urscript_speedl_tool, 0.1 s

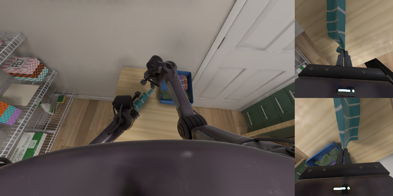R 37 637 438, 0 100 3, -80 -2 60, 3. L -94 642 240, 1 99 11, 76 6 -64, 2. Base. Camera 1589, 0 87 49, 100 0 0

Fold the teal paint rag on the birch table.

speedl(in_tool([0.000, 0.000, 0.000, 0.00, 0.00, 0.00]), a=5) # right
rq_move(244) # right
speedl(in_tool([0.000, 0.000, 0.000, 0.00, 0.00, 0.00]), a=5) # left
rq_move(255) # left
set_base([0.000, 0.000, 0.00])
